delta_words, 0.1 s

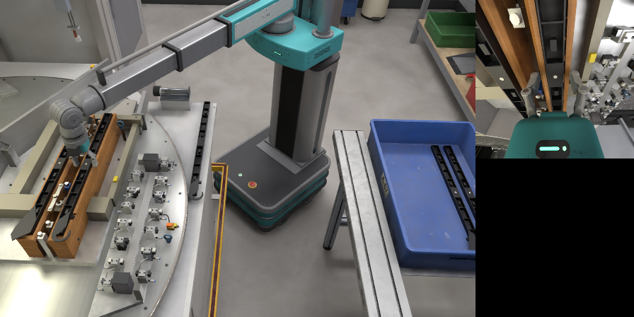R -471 891 848, 0 100 -1, 100 0 -4, 46. Camera 1930, 0 72 70, 100 0 0

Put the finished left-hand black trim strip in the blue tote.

R right 0 tipaway 0
